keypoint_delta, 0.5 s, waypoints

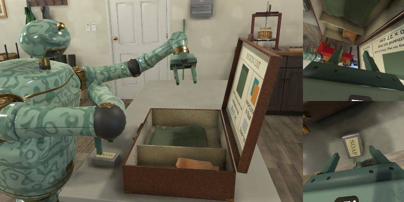R -195 468 902, 0 100 0, -26 0 -96, 90. L 133 259 1039, 7 70 -71, 100 -4 6, 60. Base. Camera 546, -1 31 95, 100 4 0

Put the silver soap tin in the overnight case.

R499552501501500500500501500 L506505585527453479531446453 B500500500
